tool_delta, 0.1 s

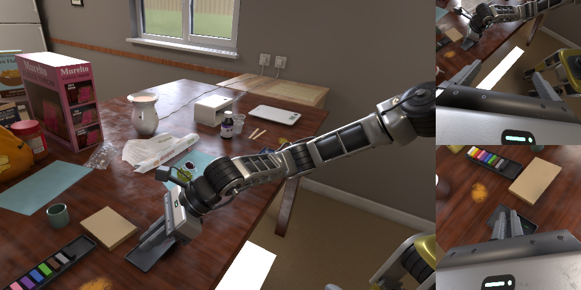R -118 423 360, -70 69 -17, -23 0 97, 11. L 162 197 110, -6 62 78, 99 12 -2, 110. Camera 447, 3 47 88, 100 -6 0

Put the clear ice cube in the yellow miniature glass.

R498499504500500500500
